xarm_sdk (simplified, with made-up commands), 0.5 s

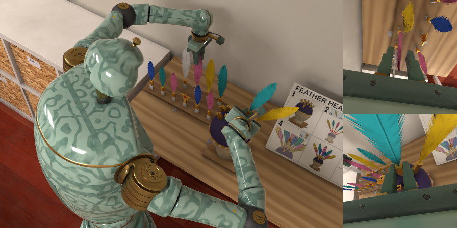R 535 -42 301, 66 55 -52, 45 -84 -32, 13. L 551 331 227, 0 0 -100, -88 -47 0, 26. Base. Camera -150 -782 1546, 28 55 -79, 89 -46 0
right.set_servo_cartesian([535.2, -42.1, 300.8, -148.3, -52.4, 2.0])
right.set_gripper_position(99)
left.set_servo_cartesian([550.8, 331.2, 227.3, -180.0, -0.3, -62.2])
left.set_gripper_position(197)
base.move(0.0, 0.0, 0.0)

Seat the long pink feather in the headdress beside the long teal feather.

right.set_servo_cartesian([550.6, -29.0, 287.0, -147.6, -52.2, 1.9])
right.set_gripper_position(0)
left.set_servo_cartesian([552.1, 331.5, 200.6, -180.1, -0.2, -62.1])
left.set_gripper_position(0)
base.move(0.0, 0.1, 0.0)
